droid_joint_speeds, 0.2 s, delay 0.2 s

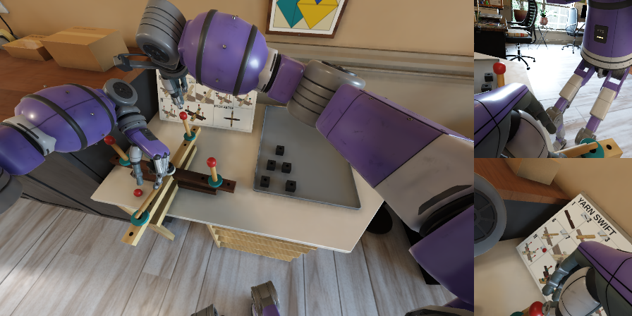R joints 111 15 -69 82 -137 87 -121, 645 3 209, 0 0 -100, 100 0 0, 6, tips 15 37 124, 24 58 125, 6 57 125, -10 40 66. L joints 111 20 -92 54 125 -111 -72, 456 126 121, -53 35 -77, 55 84 0, 18, tips 15 -24 125, 15 -69 125, 6 -44 74, -10 -40 66. Torso joints 328. Base. Head -18 53. Camera 184 -24 500, 58 -19 -79, -32 -95 0

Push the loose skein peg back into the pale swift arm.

[0.00, 0.00, 0.00, 0.00, 0.00, 0.00, 0.00, 0.94, 0.000, 0.000, 0.000, 0.000, 0.000, 0.000, 0.000, 0.000, 0.000, 0.000, 0.000, 0.000, -0.02, -0.02, 0.00, -0.03, -0.02, 0.02, -0.02, 0.83, -0.001, -0.015, 0.000, 0.002, 0.015, 0.000, 0.000, 0.000, 0.000, 0.000, 0.000, 0.000, 0.000, 0.000, 0.000, 0.00, 0.00, 0.00]
